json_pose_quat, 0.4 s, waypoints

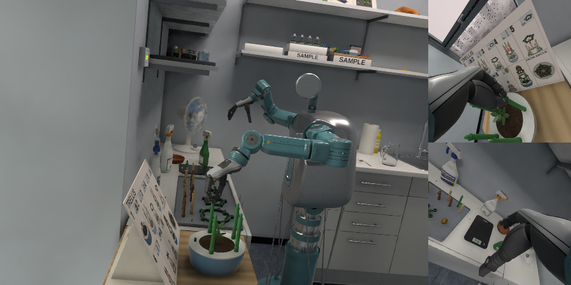R 411 -290 347, 0 0 -100, 100 0 0, 96, tips 15 -12 123, 21 106 124, 4 106 125. L 458 614 195, 2 2 -100, -80 -60 -3, 1, tips 15 -39 125, 21 -56 126, 4 -55 126. Base. Camera 408 1713 607, 6 -98 -20, -99 -9 12
{"right": {"position": [0.411, -0.290, 0.347], "rotation": [0.000, 0.707, 0.707, 0.000], "gripper": 0.096, "thumb": [0.015, -0.012, 0.123], "index": [0.021, 0.106, 0.124], "middle": [0.004, 0.106, 0.125]}, "left": {"position": [0.458, 0.614, 0.195], "rotation": [0.014, -0.894, 0.448, -0.006], "gripper": 0.001, "thumb": [0.015, -0.039, 0.125], "index": [0.021, -0.056, 0.126], "middle": [0.004, -0.055, 0.126]}, "base": [0.000, 0.000, 0.000]}

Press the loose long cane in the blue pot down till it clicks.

{"left": {"position": [0.457, 0.615, 0.187], "gripper": 0.000, "thumb": [0.015, -0.044, 0.123], "index": [0.021, -0.054, 0.125], "middle": [0.004, -0.054, 0.125]}}
